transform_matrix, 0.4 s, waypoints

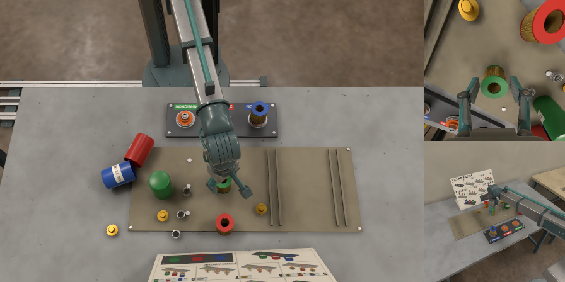R 768 175 42, 0 0 -100, 64 -77 0, 60. Base. Camera 1167 167 1167, -42 -2 -91, 0 100 -2
matrix: 0.765 0.643 -0.002 0.768 0.643 -0.765 0.002 0.175 0.000 -0.003 -1.000 0.042; gripper: 0.060
base: 0.000 0.000 0.000

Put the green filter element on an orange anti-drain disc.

matrix: 0.765 0.644 -0.004 0.768 0.643 -0.765 -0.005 0.175 -0.006 0.002 -1.000 0.042; gripper: 0.042
base: 0.000 -0.001 0.000
